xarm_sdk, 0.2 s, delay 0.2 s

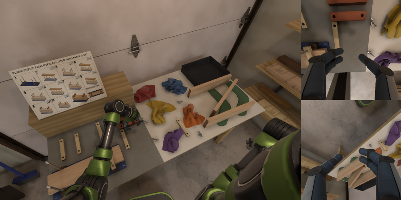R 256 -551 291, 20 0 -98, 42 91 9, 40, tips 0 -29 146, 12 28 146, -12 28 147. L 539 9 171, -1 -1 -100, 13 -99 1, 37, tips 0 28 146, 12 -26 147, -12 -27 147. Base. Camera 107 -15 977, 60 -11 -79, -18 -98 0
right.set_servo_cartesian([256.5, -550.6, 290.8, 174.7, 10.5, 154.4])
right.set_gripper_position(269)
right.move_thumb(0.0, -29.2, 145.8)
right.move_index(11.5, 27.6, 146.4)
right.move_middle(-11.5, 27.9, 146.8)
left.set_servo_cartesian([539.4, 8.6, 171.3, 179.7, 0.3, 7.2])
left.set_gripper_position(250)
left.move_thumb(0.0, 27.8, 145.6)
left.move_index(11.5, -26.1, 147.0)
left.move_middle(-11.5, -26.7, 146.9)
base.move(0.0, 0.0, 0.0)

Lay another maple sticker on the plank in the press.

right.set_servo_cartesian([256.2, -550.3, 291.0, 174.7, 10.5, 154.4])
right.set_gripper_position(267)
right.move_index(11.5, 27.2, 146.4)
right.move_middle(-11.5, 27.7, 146.8)
left.set_servo_cartesian([546.9, 81.4, 107.1, 180.2, -0.3, 13.1])
left.set_gripper_position(246)
left.move_thumb(0.0, 27.9, 145.5)
left.move_index(11.5, -26.0, 147.0)
left.move_middle(-11.5, -26.4, 146.8)
base.move(-0.1, 0.1, 0.0)
